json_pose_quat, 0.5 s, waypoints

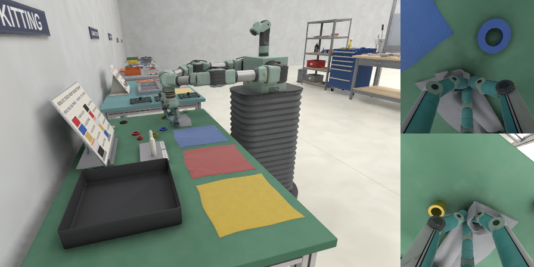R 638 -91 27, -4 0 -100, -100 1 4, 0, tips 0 -6 147, 5 6 148, -9 6 145. L 640 87 27, -4 0 -100, 100 -1 -4, 4, tips 0 11 144, 6 -3 143, -10 -6 143. Base. Camera 799 1457 481, -21 -91 -37, -97 24 -5
{"right": {"position": [0.638, -0.091, 0.027], "rotation": [0.013, 0.703, -0.711, -0.014], "gripper": 0.000, "thumb": [0.000, -0.006, 0.147], "index": [0.005, 0.006, 0.148], "middle": [-0.009, 0.006, 0.145]}, "left": {"position": [0.640, 0.087, 0.027], "rotation": [0.013, -0.710, -0.704, 0.013], "gripper": 0.004, "thumb": [0.000, 0.011, 0.144], "index": [0.006, -0.003, 0.143], "middle": [-0.010, -0.006, 0.143]}, "base": [0.000, 0.000, 0.000]}

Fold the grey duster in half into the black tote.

{"right": {"position": [0.639, -0.091, 0.027], "gripper": 0.082, "thumb": [0.000, -0.048, 0.147], "index": [0.043, 0.025, 0.146], "middle": [-0.042, 0.025, 0.147]}, "left": {"position": [0.640, 0.088, 0.027], "gripper": 0.082, "thumb": [0.000, 0.049, 0.146], "index": [0.042, -0.025, 0.146], "middle": [-0.042, -0.024, 0.147]}}
